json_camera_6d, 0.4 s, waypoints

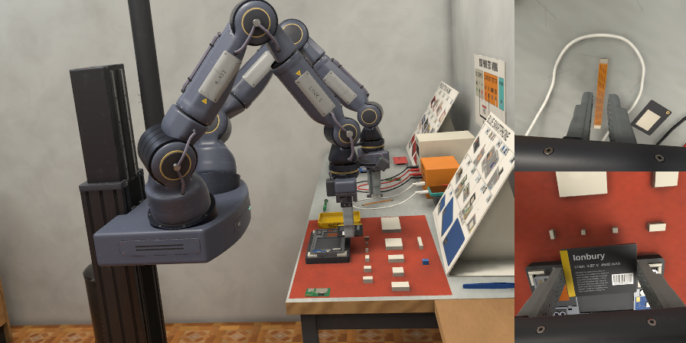R 214 126 1401, 11 97 22, -15 23 -96, 79. L 341 56 1750, 9 97 22, -28 -18 94, 16. Base. Camera 1286, -10 -97 -22
{"right": {"position": [0.214, 0.126, 1.401], "rotation": [0.983, -0.071, -0.167, -0.146, 0.233, -0.961], "gripper": 0.079}, "left": {"position": [0.341, 0.056, 1.750], "rotation": [-0.956, 0.149, -0.252, -0.277, -0.182, 0.944], "gripper": 0.016}, "base": [0.000, 0.000, 0.000]}

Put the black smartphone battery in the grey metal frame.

{"right": {"position": [0.164, 0.146, 1.411], "rotation": [0.982, -0.058, -0.182, -0.164, 0.232, -0.959], "gripper": 0.076}, "left": {"position": [0.342, 0.056, 1.750], "rotation": [-0.956, 0.150, -0.252, -0.277, -0.182, 0.944], "gripper": 0.016}, "base": [0.000, 0.000, 0.000]}
